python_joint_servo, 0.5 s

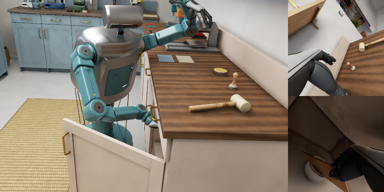R joints 67 21 -93 97 158 66 -86, 590 -8 164, 45 11 -89, 87 18 46, 0, tips 15 40 125, 22 54 125, 9 55 125. L joints 137 40 -50 103 74 -115 52, 539 220 745, 26 0 -97, -97 0 -26, 96, tips 15 12 123, 21 -106 124, 4 -106 125. Torso joints 82. Camera 1200 -938 965, -59 68 -44, 73 68 6
right.servo_j([1.169, 0.373, -1.632, 1.686, 2.758, 1.154, -1.502])
right.gripper.move(0.000)
right.move_thumb(0.015, 0.040, 0.125)
right.move_index(0.022, 0.054, 0.125)
right.move_middle(0.009, 0.055, 0.125)
left.servo_j([2.389, 0.703, -0.867, 1.796, 1.286, -2.008, 0.904])
left.gripper.move(0.096)
left.move_thumb(0.015, 0.012, 0.123)
left.move_index(0.021, -0.106, 0.124)
left.move_middle(0.004, -0.106, 0.125)
torso.move(0.082)

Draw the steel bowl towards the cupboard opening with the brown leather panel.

right.servo_j([1.147, 0.418, -1.639, 1.851, 2.835, 1.278, -1.582])
right.move_thumb(0.015, 0.072, 0.109)
right.move_index(0.019, 0.033, 0.114)
right.move_middle(0.005, 0.040, 0.117)
